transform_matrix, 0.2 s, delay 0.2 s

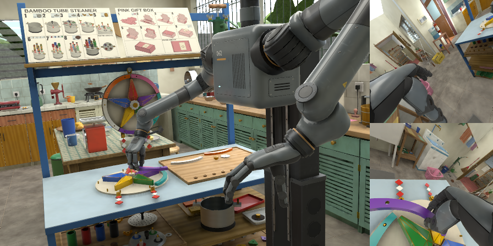R 328 -525 922, -1 0 -100, 81 59 -1, 15, tips 18 30 123, 25 61 125, 6 61 124, -14 43 56. L 300 368 1083, 18 -10 -98, -86 47 -20, 96, tips 17 13 122, 29 -106 123, 6 -107 125, -18 -107 121. Base. Camera 698 952 1381, -38 -91 -18, -92 40 -7
right matrix: -0.592 0.806 -0.007 0.328 0.806 0.592 0.000 -0.525 0.004 -0.006 -1.000 0.922; gripper: 0.015; thumb: 0.018 0.030 0.123; index: 0.025 0.061 0.125; middle: 0.006 0.061 0.124; ring: -0.014 0.043 0.056
left matrix: -0.481 -0.859 0.176 0.300 -0.877 0.471 -0.098 0.368 0.001 -0.202 -0.979 1.083; gripper: 0.096; thumb: 0.017 0.013 0.122; index: 0.029 -0.106 0.123; middle: 0.006 -0.107 0.125; ring: -0.018 -0.107 0.121
base: 0.000 0.000 0.000

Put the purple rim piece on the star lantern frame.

right matrix: -0.806 0.592 -0.007 0.369 0.592 0.806 0.006 -0.493 0.009 0.001 -1.000 0.923; gripper: 0.000; thumb: 0.021 0.049 0.117; index: 0.024 0.051 0.122; middle: 0.006 0.053 0.121; ring: -0.013 0.043 0.056
